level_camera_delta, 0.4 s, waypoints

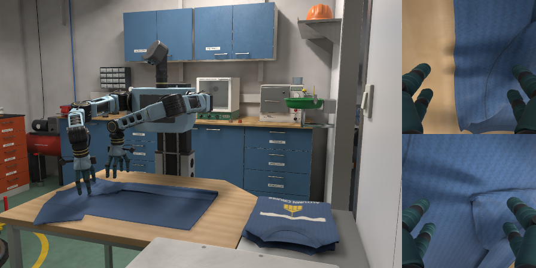R -475 429 1345, 6 98 18, -13 -17 98, 95, tips 18 -56 131, 19 55 132, -19 54 132, -19 -54 132. L -390 426 1529, 0 100 -1, -31 -1 -95, 99, tips 19 60 130, 19 -55 131, -19 -57 131, -19 60 130. Base. Camera 493, 0 16 99, 100 0 0

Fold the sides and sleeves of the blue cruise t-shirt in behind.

R476454514492512504504t500499500i500503500m500503500r500497500 L558450457500500500499t500498501i500497500m500500500r500498501 B500500500
